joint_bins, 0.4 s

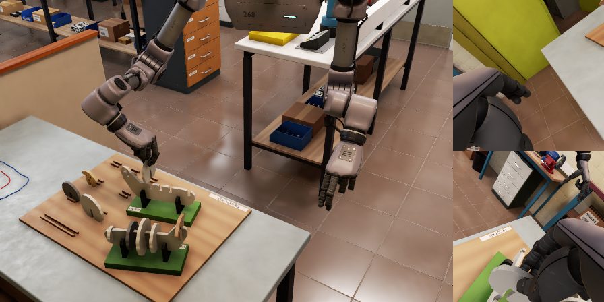R joints 4 33 105 76 -98 -76, 390 -312 207, 0 7 -100, -5 100 7, 2, tips 15 38 124, 21 56 125, 5 54 125, -12 42 56, -28 40 51. L joints -4 0 122 9 -79 -14, 445 240 231, 5 -1 -100, -96 26 -5, 96, tips 15 12 123, 26 -105 124, 5 -106 125, -11 -40 66, -27 -38 60. Torso joints 637. Base. Camera 1378 227 983, -79 -23 -56, -26 96 -3

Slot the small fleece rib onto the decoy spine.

131 124 123 125 124 122 0 128 128 128 128 128 128 128 128 128 128 128 128 128 128 128 128 128 128 128 128 128 255 128 128 128 128 128 128 128 128 128 128 128 128 128 128 128 128 128 128 128
